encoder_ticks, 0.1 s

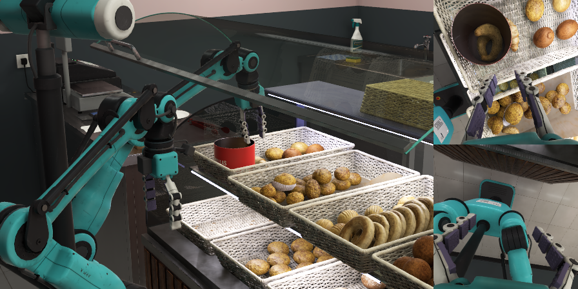R joints -27 -43 65 0 90 27, 171 -108 156, 0 0 -100, 0 -100 0, 116. L joints 11 38 67 -6 76 75, 696 338 166, 21 15 -97, 97 -10 20, 42. Torso joints 43. Camera -374 -1355 725, 46 84 -28, 87 -49 -2
1743,1563,2782,2047,3073,2353,116,2177,2485,2815,1979,2914,2896,42,43

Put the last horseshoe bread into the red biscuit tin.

1745,1562,2782,2048,3072,2351,116,2111,2468,2836,1985,2957,2966,42,43
